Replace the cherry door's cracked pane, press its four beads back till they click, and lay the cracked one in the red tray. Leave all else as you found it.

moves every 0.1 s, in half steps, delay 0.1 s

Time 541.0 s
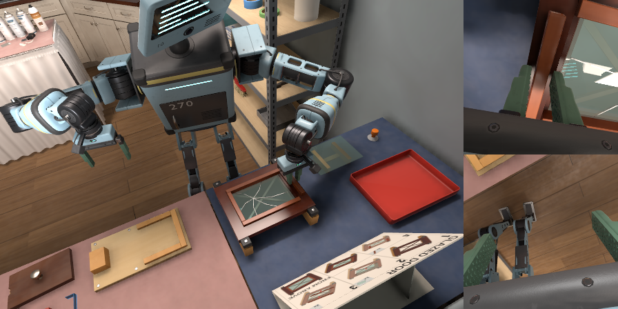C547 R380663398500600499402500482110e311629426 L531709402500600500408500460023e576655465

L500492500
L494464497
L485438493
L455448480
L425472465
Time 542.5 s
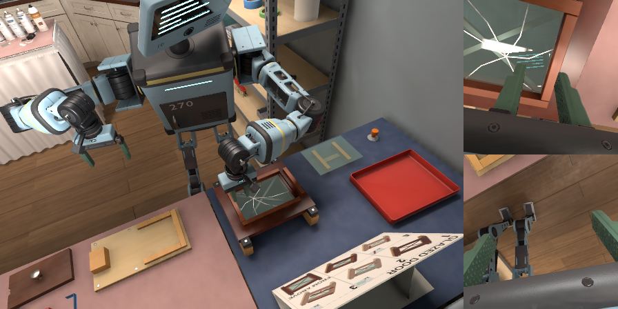C547 R380663398500600499402500482110e311629425 L484700381500600500408500460034e542655427

L494556497
L498538500
L500518500
hold
hold
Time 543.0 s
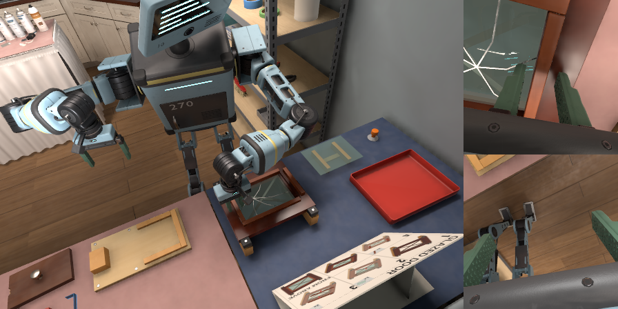C547 R380663398500600499402500482110e311629425 L479712379500600500408500460034e539661427

L500500500500500500466
hold
hold
hold
L498500500
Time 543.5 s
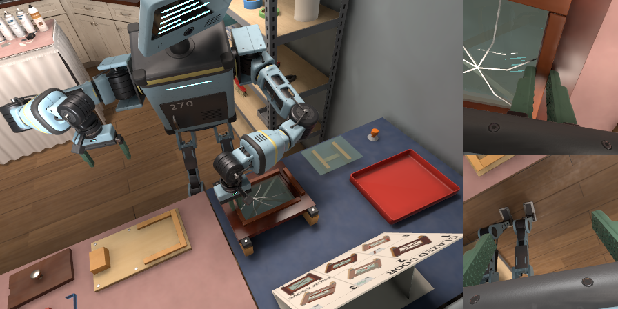C547 R380663398500600499402500482110e311629425 L479712379500600500409500460014e539661427

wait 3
L498492500
L500482500
L500472500
L498476500
L492484497
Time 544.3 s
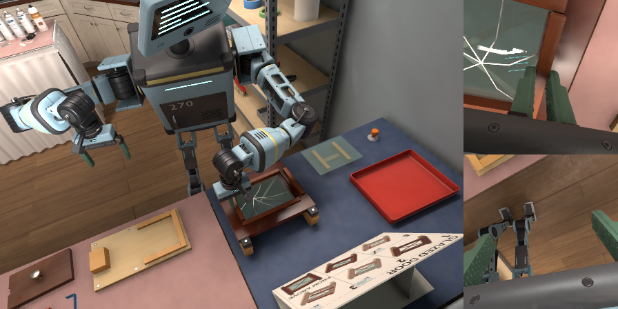C547 R380663398500600499402500482110e311629426 L479708379500600500408500460013e539660427

L485492493
L479500491
L476504488
L481510491
L490514496e491496494
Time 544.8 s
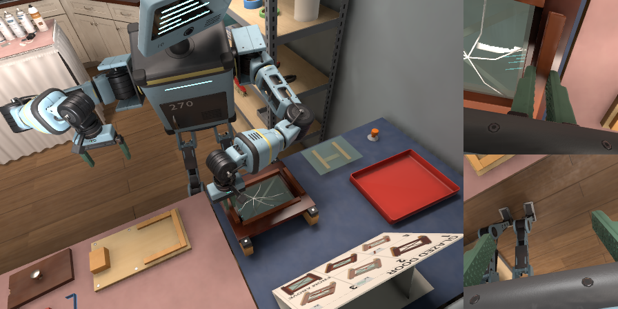C547 R380663398500600499402500482110e311629425 L474707377500600500408500460013e535659425

L498514500e498500500
L500510500
L500508500
hold
hold
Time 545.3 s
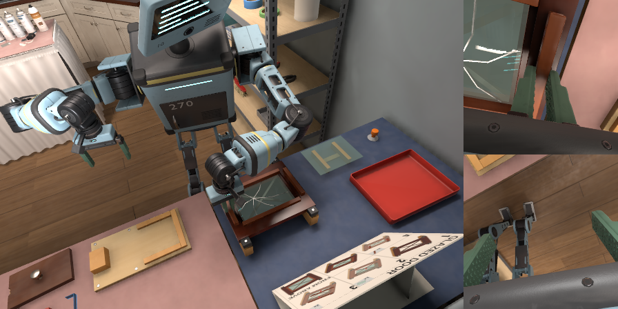C547 R380663398500600499402500482110e311629426 L473710376500600500408500460013e533660424

L500502500500500500521
hold
hold
hold
L500494502
L503464505
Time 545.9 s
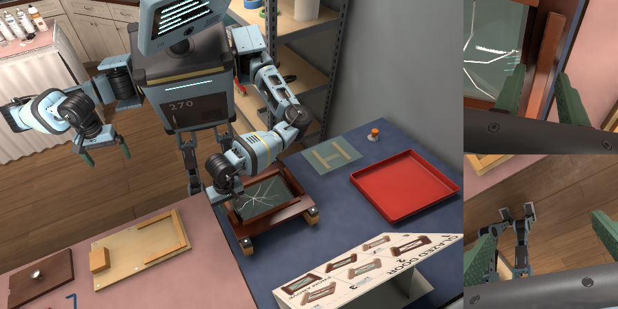C547 R380663398500600499402500482110e310629426 L473710376500600500408500460034e533660424

L509436510500504500500
L519446521500524500500
L525474534500546500500
L528490539500560500500
L530496539502568500500e541490521
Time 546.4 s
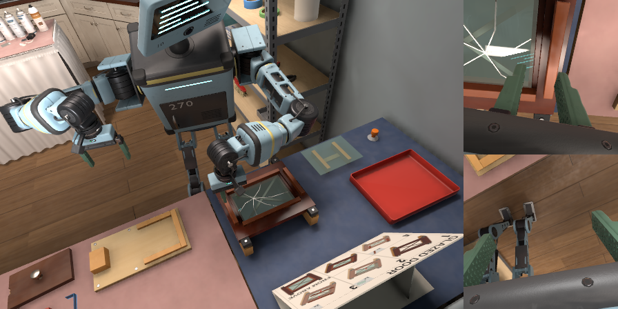C547 R380663398500600499402500482110e310629426 L477699381500600499403500477034e539655426

L530500539502572498500e539490521
L528500539500572500500e539494523
L528500539500570500500e538496527
L530500539500570500500e536494526
L530500539502570500500
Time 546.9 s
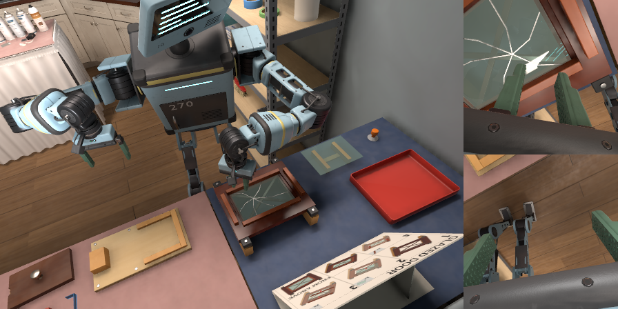C547 R380663398500600499402500482110e311629426 L485699392500600499410500543034e550654432

L530502539502570500500
L528502537500570500500
L526512537500564498500
L521536530500540498500
L515558521
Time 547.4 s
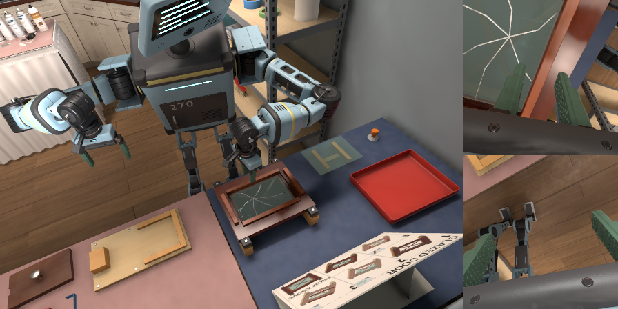C547 R380663398500600499402500482110e311629425 L493700403500600499455501589034e560653440

L508556511
L503540505502500500466
L500520500
hold
hold
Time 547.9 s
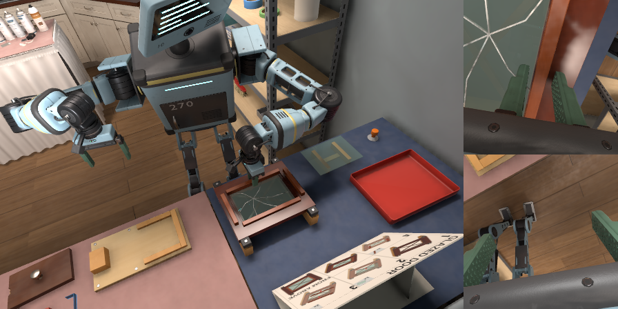C547 R380663398500600499402500482110e311629425 L495712405500600500460500592020e561659444

hold
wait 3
L500492500
L500482500
L500474500e504482499
L500478502e502482498
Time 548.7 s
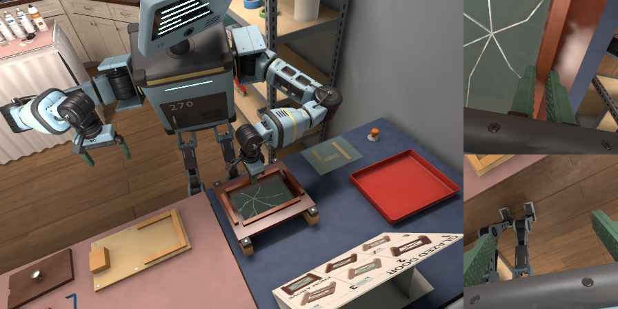C547 R380663398500600499402500482110e311629425 L495709405500600500460500592013e562658444

L495482507
L491490515
L490498523
L490504525
L493512517
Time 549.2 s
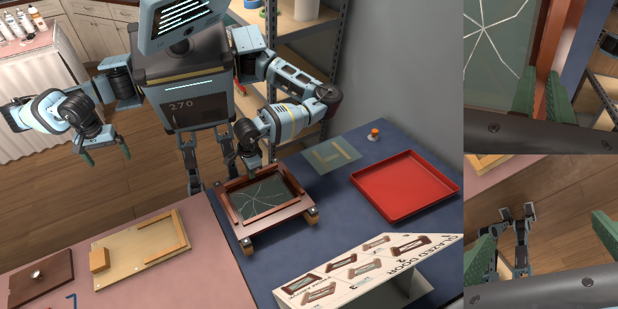C547 R380663398500600499402500482110e310629426 L493706409500600500460500592013e562656444

L496514510
L497514504
L500512502
L500506500
hold
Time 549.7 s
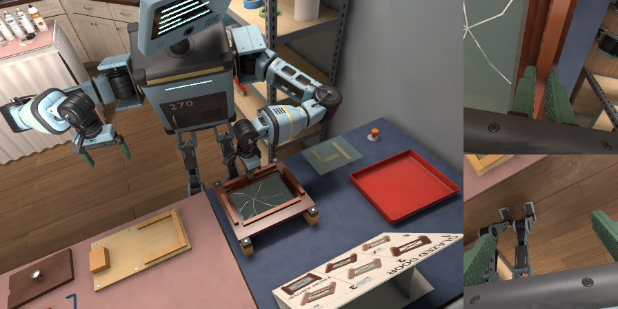C547 R380663398500600499402500482110e310629426 L492710411500600500460500592013e562658444

hold
L500502500498500500521
hold
hold
hold
hold
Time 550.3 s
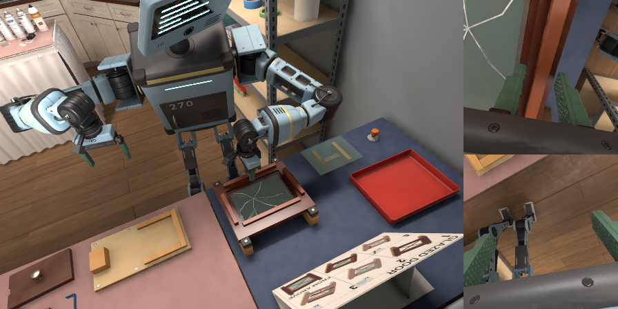C547 R380663398500600499402500482110e310629426 L492710411500600499460501592034e562658444

hold
L500482498
L503450494
L510440473
L524460443
L535480423
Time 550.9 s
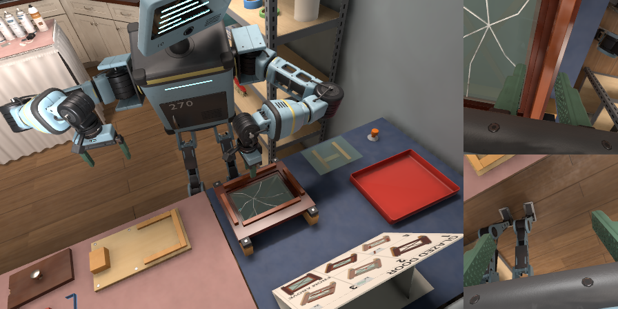C547 R380663398500600499402500482110e311629426 L494700407500600499460501592034e562654443

L538494415
L539498411e487488482
L539500411500500500500e483488479
L538504415e479492478
L535512421
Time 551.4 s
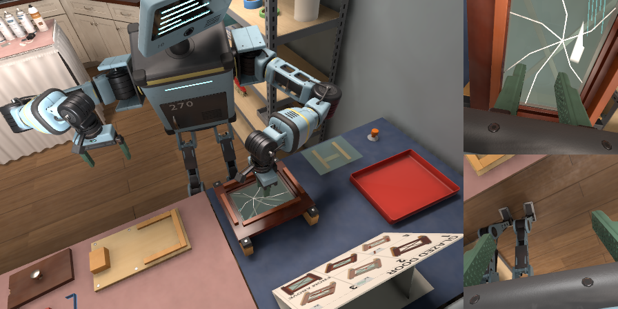C547 R380663398500600499402500482110e311629425 L505699383500600501460499592034e559651439

L526530439
L514552466
L506558489
L500544498
L500526500
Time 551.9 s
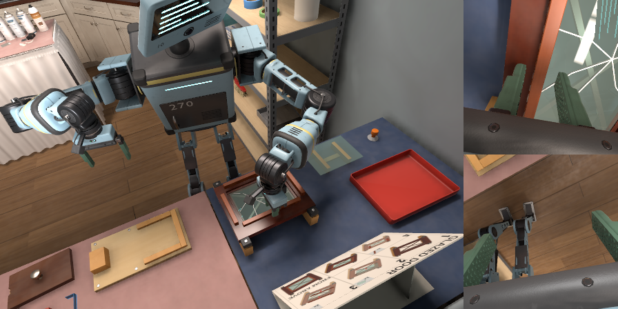C547 R380663398500600499402500482110e311629425 L509708372500600501460500592034e554654435

hold
hold
L500502500
L500502500500500500466
hold
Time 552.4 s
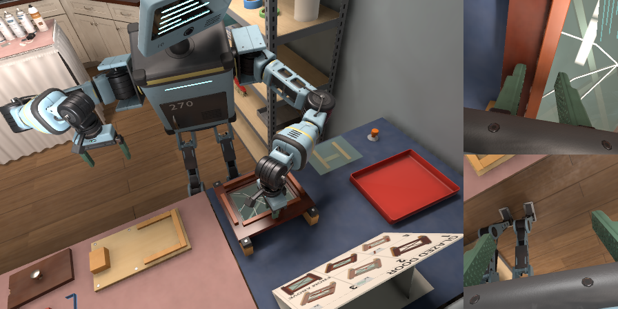C547 R380663398500600499402500482110e311629425 L509712372500600500460500592033e554656436

hold
hold
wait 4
L500490500
L500482500
L500472500
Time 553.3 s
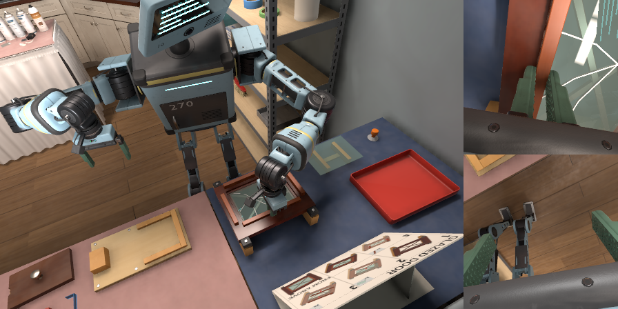C547 R380663398500600499402500482110e311629426 L509711372500600500460500592013e554656436

L500476500
L504482490
L507490483
L510498477
L510506475
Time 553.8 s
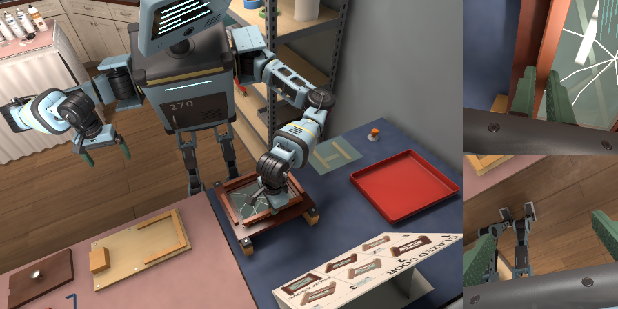C547 R380663398500600499402500482110e311629426 L510706370500600500460500592013e553653435

L507512483
L506514491
L503514496
L500512500
hold
